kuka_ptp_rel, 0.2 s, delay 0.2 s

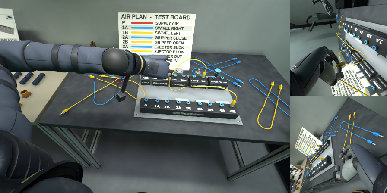R joints 39 55 -30 58 130 -73 18, 581 -363 104, -14 98 -13, 92 8 -39, 13, tips 17 27 107, 18 67 107, 6 43 75, -10 40 66, -21 39 59. L joints 94 66 -98 130 39 -38 -9, 542 174 180, 81 15 -57, -18 98 1, 1, tips 18 -34 106, 19 -56 108, 6 -45 63, -10 -43 56, -22 -42 51. Torso joints 684. Base. Head 26 49. Camera 120 34 530, 59 29 -75, 44 -90 0

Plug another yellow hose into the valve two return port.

R: PTP_REL {A1 -0.09, A2 0.03, A3 0.06, A4 0.17, A5 -0.04, A6 0.09, A7 0.07}
R: GRIP(12.8)
L: PTP_REL {A1 -6.30, A2 -10.09, A3 0.20, A4 -2.26, A5 -12.78, A6 -8.68, A7 3.70}
L: GRIP(0.0)
